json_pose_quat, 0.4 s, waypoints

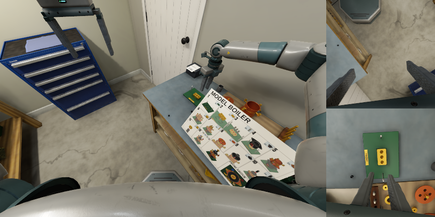R 685 -286 142, 0 -1 -100, 41 -91 1, 33. L 567 277 442, 0 0 -100, -16 99 0, 128. Base. Camera 131 0 659, 59 0 -81, 0 -100 0
{"right": {"position": [0.685, -0.286, 0.142], "rotation": [0.003, 0.978, 0.208, -0.002], "gripper": 0.033}, "left": {"position": [0.567, 0.277, 0.442], "rotation": [0.001, 0.079, -0.997, -0.001], "gripper": 0.128}, "base": [0.000, 0.000, 0.000]}

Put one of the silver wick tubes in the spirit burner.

{"right": {"position": [0.598, -0.324, 0.172], "rotation": [0.001, 0.996, -0.088, -0.002], "gripper": 0.026}, "left": {"position": [0.567, 0.276, 0.443]}}
